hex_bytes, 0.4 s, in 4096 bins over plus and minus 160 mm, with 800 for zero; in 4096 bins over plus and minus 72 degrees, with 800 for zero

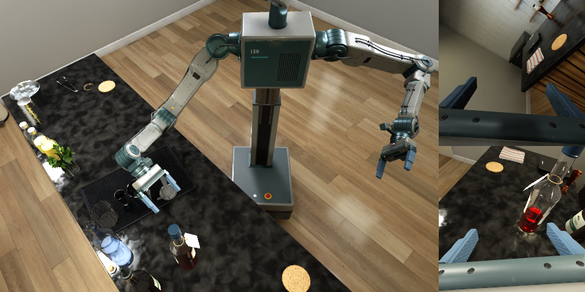R -250 968 508, 61 57 -54, -51 -24 -83, 110. L 556 920 567, -47 10 -88, -35 89 29, 110. Camera 1168, -5 79 61, 100 6 0

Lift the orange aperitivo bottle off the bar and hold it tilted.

7AE92B9EF7838209090008AE9CA90880B7E16ED000
